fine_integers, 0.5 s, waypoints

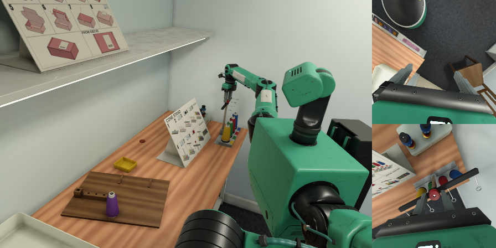R 31 -984 266, -1 -1 -100, -72 -70 2, 37. L 433 487 427, 0 0 -100, 0 100 0, 110. Base. Camera 491 679 881, -11 -89 -43, -99 8 8
3092,-98350,26640,28804,-12158,-104,3668,43279,48728,42709,5,-31396,-9,11000,0,0,0

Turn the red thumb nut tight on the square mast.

3133,-98417,26689,30994,4536,-168,3668,43286,48667,42754,4,-31393,10,11000,-25,-62,-1
